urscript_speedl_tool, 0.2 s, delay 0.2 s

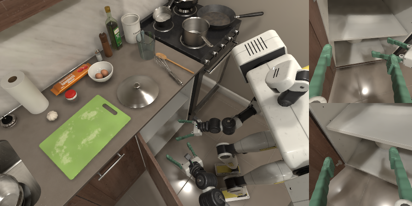R 103 1199 594, -85 51 16, 18 0 98, 124. L 80 1050 388, -42 51 75, 87 -1 49, 124. Camera 1622, -4 82 57, 100 5 0

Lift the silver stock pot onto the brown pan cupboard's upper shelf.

speedl(in_tool([-0.080, 0.003, 0.051, 0.00, 0.00, 0.00]), a=5) # right
rq_move(0) # right
speedl(in_tool([-0.076, -0.004, 0.049, 0.00, 0.00, 0.00]), a=5) # left
rq_move(0) # left
